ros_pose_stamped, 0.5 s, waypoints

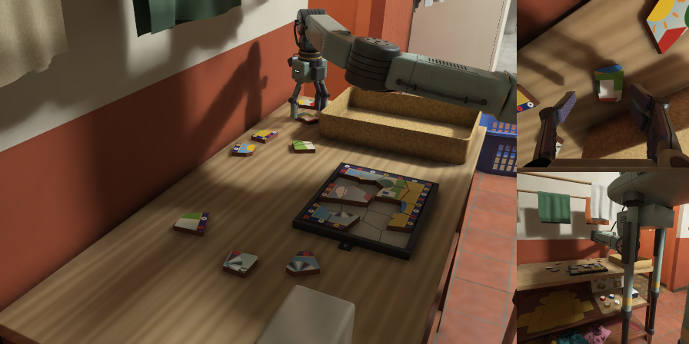R 726 -349 39, 0 1 -100, -72 -69 0, 85. Base. Camera 646 1018 560, 14 -87 -47, -99 -16 0
pose: {position: {x: 0.7264, y: -0.3493, z: 0.0387}, orientation: {x: -0.920, y: 0.393, z: 0.003, w: 0.002}}
gripper: {position: 0.0849}
base: {forward: 0.0000, left: 0.0000, turn_left: 0.000}

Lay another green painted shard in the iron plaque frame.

pose: {position: {x: 0.7215, y: -0.3617, z: 0.0257}, orientation: {x: -0.917, y: 0.400, z: -0.001, w: -0.001}}
base: {forward: 0.0000, left: 0.0002, turn_left: 0.000}
